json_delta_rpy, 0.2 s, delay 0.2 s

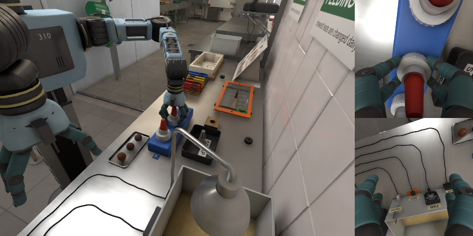R 508 -141 244, 0 0 -100, 0 100 0, 112, tips 19 -66 131, 19 66 131, -19 66 131, -19 -66 131. L 442 293 72, 0 0 -100, 88 47 0, 37, tips 19 26 130, 19 -27 131, -19 -26 131, -19 27 131. Camera 797 -175 515, -47 65 -60, 79 61 5

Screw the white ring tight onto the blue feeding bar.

{"left": {"position": {"x": -0.6, "y": -0.2, "z": 0.0}, "rotation": {"roll": 0.0, "pitch": 0.1, "yaw": -3.0}, "grip": 0.17, "thumb": {"thumb_x": -0.2, "thumb_y": -1.1, "thumb_z": -0.4}}}
